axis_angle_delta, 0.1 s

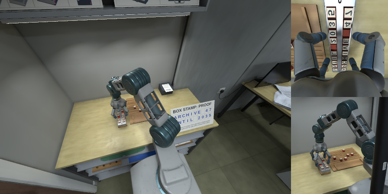R 581 219 50, 1 0 -100, 69 72 1, 106, tips 0 -62 157, 62 0 157, 0 62 157, -62 0 157. Base. Camera 19 143 753, 68 -17 -71, -24 -97 0

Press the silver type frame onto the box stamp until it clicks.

position: 0.0 0.0 1.3; gripper: 10.4; thumb: 0.0 0.0 0.0; index: 0.0 0.0 0.0; middle: 0.0 -0.1 0.0; ring: 0.0 0.0 0.0
base: 0.0 0.0 0.0
